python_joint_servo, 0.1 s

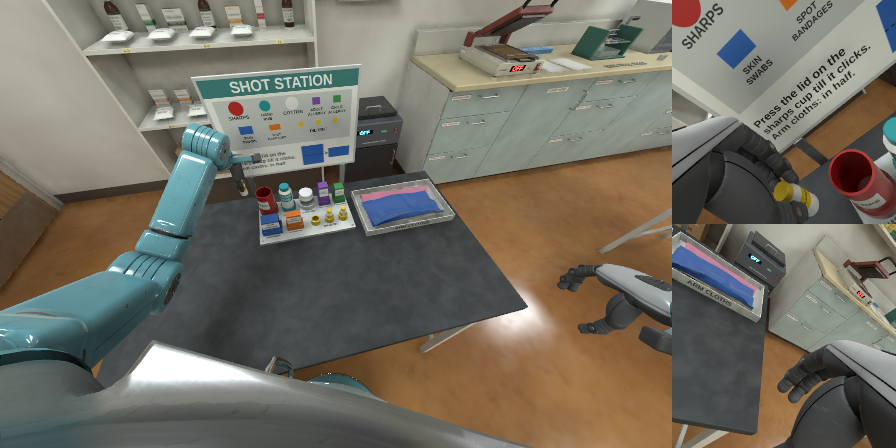R joints 12 111 -35 139 39 -37 75, 356 -377 203, 0 0 -100, 100 -1 0, 62, tips 15 8 124, 21 86 125, 4 85 125. L joints 35 28 -6 92 8 -89 34, 563 407 162, 0 1 -100, -84 -54 -1, 15, tips 14 -31 124, 21 -62 125, 4 -60 125. Torso joints 359. Base. Camera 125 17 609, 61 14 -78, 22 -98 0
right.servo_j([0.209, 1.938, -0.605, 2.428, 0.688, -0.640, 1.313])
right.gripper.move(0.062)
right.move_thumb(0.015, 0.008, 0.124)
right.move_index(0.021, 0.086, 0.125)
right.move_middle(0.004, 0.085, 0.125)
left.servo_j([0.619, 0.483, -0.105, 1.608, 0.137, -1.560, 0.588])
left.gripper.move(0.015)
left.move_thumb(0.014, -0.031, 0.124)
left.move_index(0.021, -0.062, 0.125)
left.move_middle(0.004, -0.060, 0.125)
torso.move(0.359)
base.move(0.000, 0.000, 0.000)

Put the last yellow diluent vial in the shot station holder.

right.servo_j([0.209, 1.938, -0.606, 2.428, 0.687, -0.639, 1.314])
right.gripper.move(0.063)
right.move_index(0.021, 0.085, 0.125)
right.move_middle(0.004, 0.085, 0.126)
left.servo_j([0.636, 0.423, -0.166, 1.638, 0.094, -1.602, 0.619])
left.gripper.move(0.000)
left.move_thumb(0.014, -0.038, 0.122)
left.move_index(0.021, -0.057, 0.123)
left.move_middle(0.004, -0.058, 0.124)
